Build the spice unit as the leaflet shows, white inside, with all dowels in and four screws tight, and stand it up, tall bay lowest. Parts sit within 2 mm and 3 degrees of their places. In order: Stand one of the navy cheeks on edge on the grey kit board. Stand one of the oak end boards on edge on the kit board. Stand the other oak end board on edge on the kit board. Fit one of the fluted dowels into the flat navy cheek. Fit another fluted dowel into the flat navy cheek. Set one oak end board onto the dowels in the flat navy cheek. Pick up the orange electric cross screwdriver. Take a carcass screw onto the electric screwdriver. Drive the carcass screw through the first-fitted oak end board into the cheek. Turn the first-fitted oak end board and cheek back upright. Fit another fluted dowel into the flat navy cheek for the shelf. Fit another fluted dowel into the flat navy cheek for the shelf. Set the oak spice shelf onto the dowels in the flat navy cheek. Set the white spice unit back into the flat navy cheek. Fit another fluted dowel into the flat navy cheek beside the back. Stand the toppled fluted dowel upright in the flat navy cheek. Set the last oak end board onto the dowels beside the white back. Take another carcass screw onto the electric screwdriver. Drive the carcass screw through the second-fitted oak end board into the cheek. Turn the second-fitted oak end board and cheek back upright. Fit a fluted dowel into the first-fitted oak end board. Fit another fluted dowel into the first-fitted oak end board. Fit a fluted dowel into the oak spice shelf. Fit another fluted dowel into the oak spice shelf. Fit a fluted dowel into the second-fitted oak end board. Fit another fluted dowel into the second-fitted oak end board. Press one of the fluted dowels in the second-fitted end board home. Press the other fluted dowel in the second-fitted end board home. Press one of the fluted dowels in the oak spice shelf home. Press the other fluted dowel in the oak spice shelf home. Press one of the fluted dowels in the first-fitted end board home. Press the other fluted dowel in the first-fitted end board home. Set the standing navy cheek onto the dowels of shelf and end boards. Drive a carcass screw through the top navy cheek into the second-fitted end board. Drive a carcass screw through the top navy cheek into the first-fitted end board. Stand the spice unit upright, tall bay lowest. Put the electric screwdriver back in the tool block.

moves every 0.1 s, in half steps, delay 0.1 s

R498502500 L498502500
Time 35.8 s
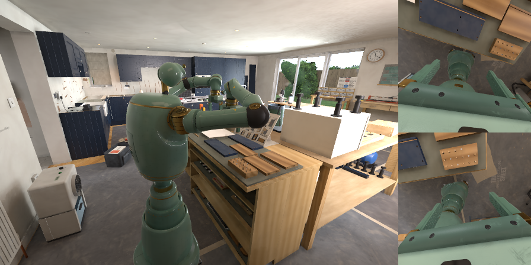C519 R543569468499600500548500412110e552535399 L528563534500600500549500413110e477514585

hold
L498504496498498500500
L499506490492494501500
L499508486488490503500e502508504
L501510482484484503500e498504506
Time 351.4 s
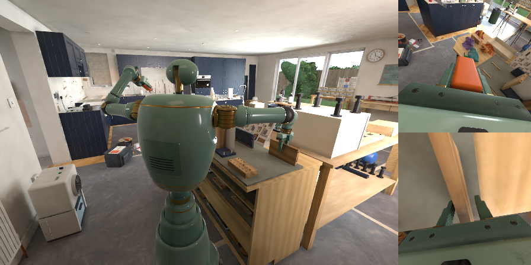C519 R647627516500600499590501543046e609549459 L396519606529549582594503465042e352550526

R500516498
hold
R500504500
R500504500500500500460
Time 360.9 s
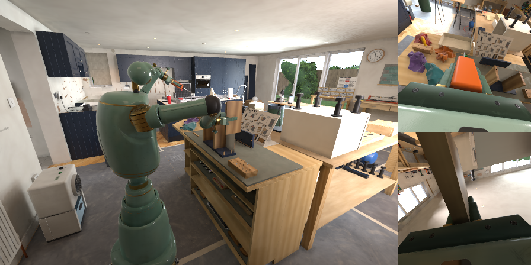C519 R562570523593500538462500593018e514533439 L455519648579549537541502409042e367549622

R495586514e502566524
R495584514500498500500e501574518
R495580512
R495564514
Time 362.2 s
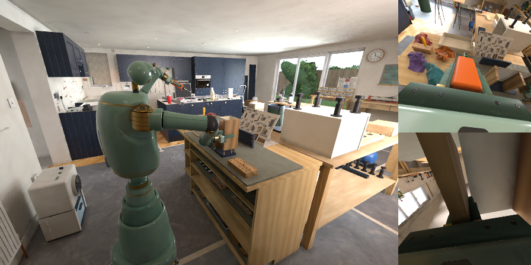C519 R561600529592500538462500592018e513557450 L455519648579549537541502409042e367549622

R498510502
R496512502
R496510500
R496506500
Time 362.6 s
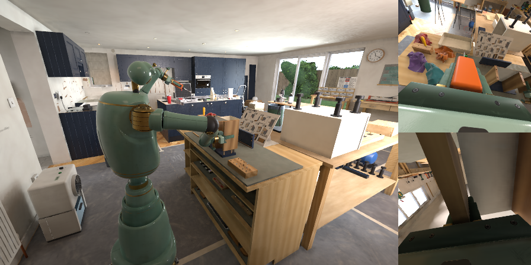C519 R561601530592500538462500592018e513558451 L455519648579549537541502409042e367549622

hold
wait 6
R498502500
hold
R500504502502502500500
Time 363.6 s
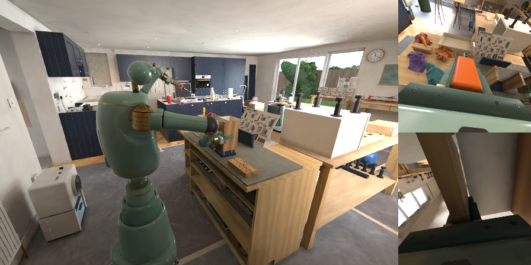C519 R560603530592500538462500592018e513559451 L455519648579549537541502409042e367549622

R500504502
R496502502
R494502502
R494502502
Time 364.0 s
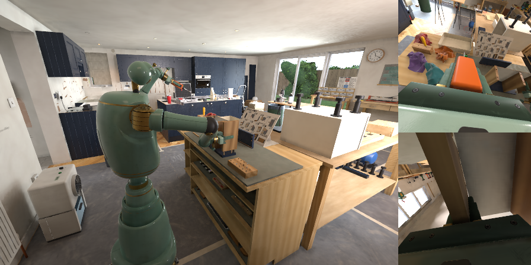C519 R560603530593500538462499593018e512560452 L455519648579549537541502409042e367549622

hold
R500500502
R502500502
R500500502
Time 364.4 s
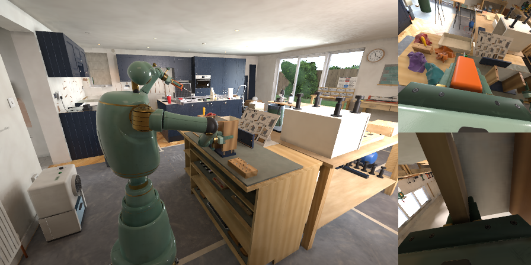C519 R560603531593500538462499593018e512560452 L455519648579549537541502409042e367549622

R498502502
R496502500
R494500500498500500500
hold
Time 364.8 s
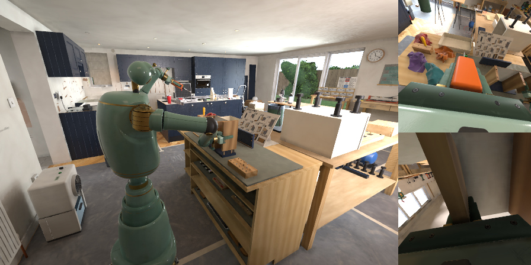C519 R559603532593501538462499593018e512560453 L455519648579549537541502409042e367549622

hold
R500502500
hold
hold
hold
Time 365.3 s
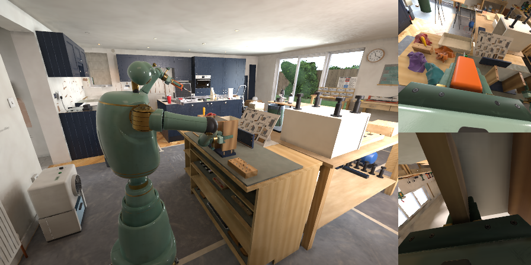C519 R559603532593501538462500593018e512560453 L455519648579549537541502409042e367549622

R498506498
R500510498500498498500
R500512498e497500508
R498514498
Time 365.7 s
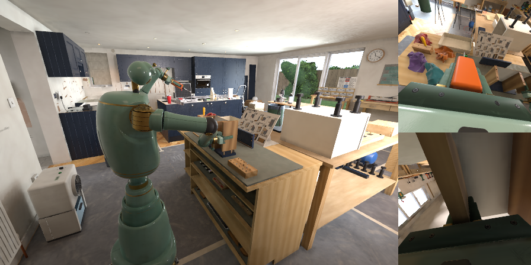C519 R559604532592501538462500592018e512560453 L455519648579549537541502409042e367549622

R498514500
R498516500
R500514500
R500518500500500500500
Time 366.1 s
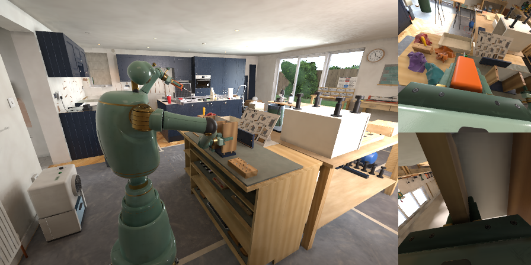C519 R559606532592500538462500592018e511561454 L455519647579549537541503409042e367549622

R500522498
R500526498
R502528498
R502530498
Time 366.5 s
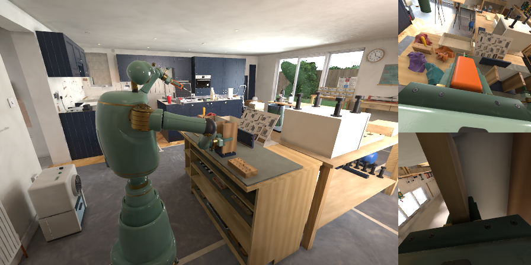C519 R559607532592500538462500592018e511562455 L455519647579549537541502409042e367549622

hold
R500528500
hold
hold
hold
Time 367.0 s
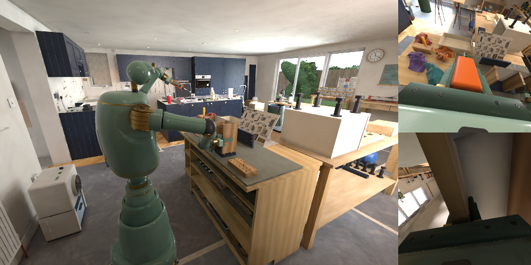C519 R559608532592500538462501592018e511563455 L455519647579549537541502409042e367549622

R500526498
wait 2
R500528498
R500532498
hold
R500532500
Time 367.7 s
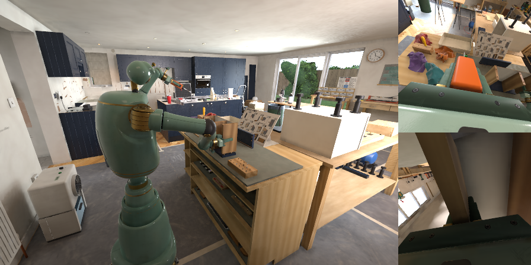C519 R559608532592500538462500592018e511563455 L455519647579549537541502409042e367549622

R500532500
R500534498
hold
hold
hold
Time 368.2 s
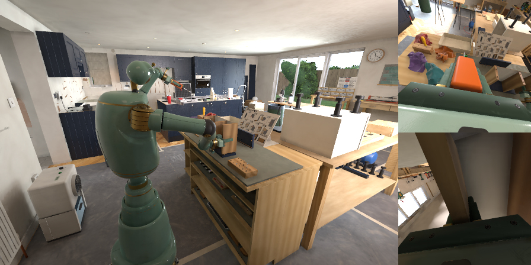C519 R559609532592500538462500592018e511564455 L454519647579549537541502409042e367549622

R500534498
hold
hold
hold
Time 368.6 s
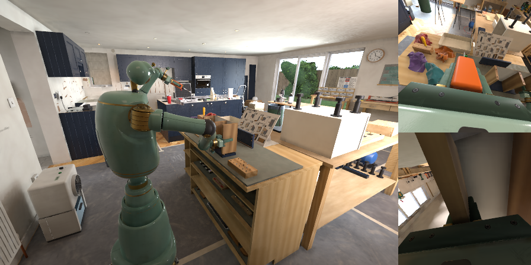C519 R559609532592499538462500592018e511564455 L454519647579549537541502409042e367549622

hold
hold
R504504500500500500500
hold
hold
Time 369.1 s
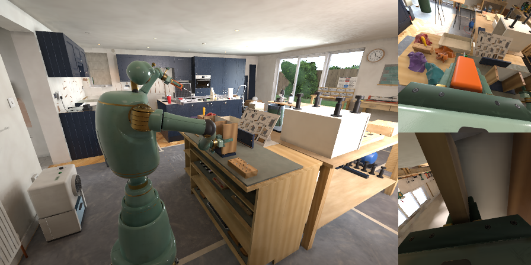C519 R559609532592500538462500592018e511564455 L455519647579549537541502409042e367549622

hold
hold
R502504500500500500528
hold
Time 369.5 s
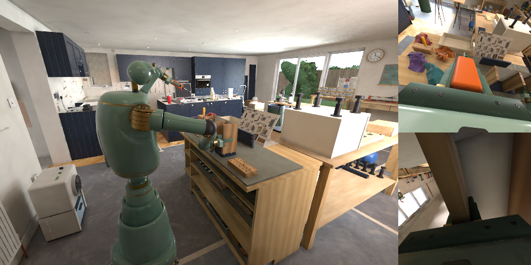C519 R560609532592500538462500592018e511564455 L455519647579549537541503409042e367549622

hold
hold
R498500498
R496488498
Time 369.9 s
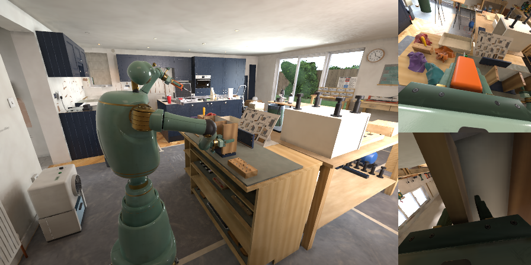C519 R560609532592500538462500592046e511564455 L455519648579549537541502409042e367549622

R496466496
R496434498
R498408500e513436481
R500396498e511426481
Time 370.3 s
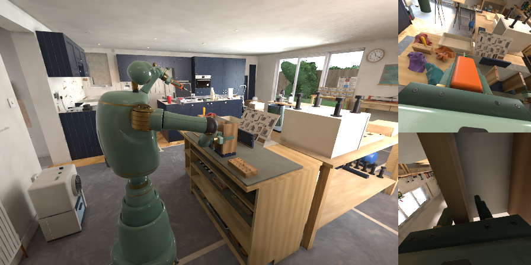C519 R559600532592500538462500592046e512559452 L455519648579549537541502409042e367549622

R500406498498500504500
R496428498495500510500
R492456495493502518500
R486482493490502525500
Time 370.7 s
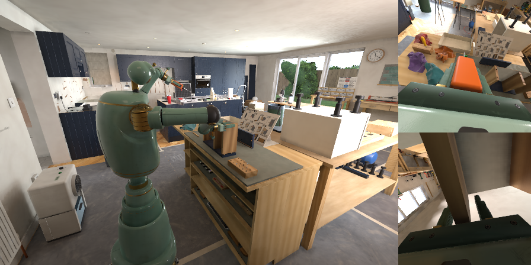C519 R559580532592504538461501592046e514544447 L455519648579549537541502409042e367549622

R485500491486500529460
R482508493486500531460
R484510493488500529460e497468492
R488512495493500518487e496476500
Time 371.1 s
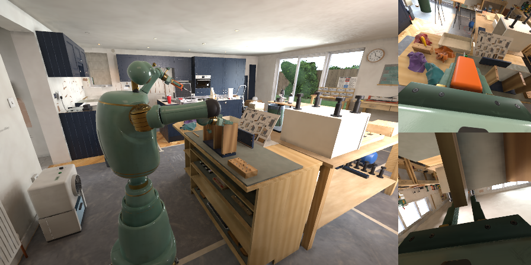C519 R556578530589526537462501592012e514536444 L455519647579549537541502409042e367549622

R494516498497500508500e498492504
R498526498e502510500
R500534496
R500542498
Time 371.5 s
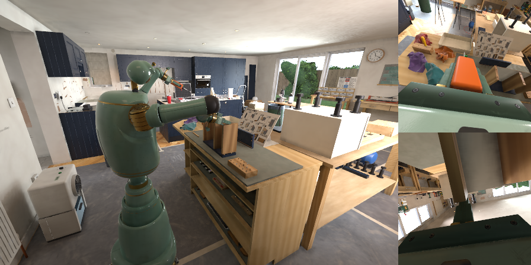C519 R554578530587533536461500592000e513533444 L455519647579549537541503409042e367549622

R502548498
R502552496
R502552498
R502554498
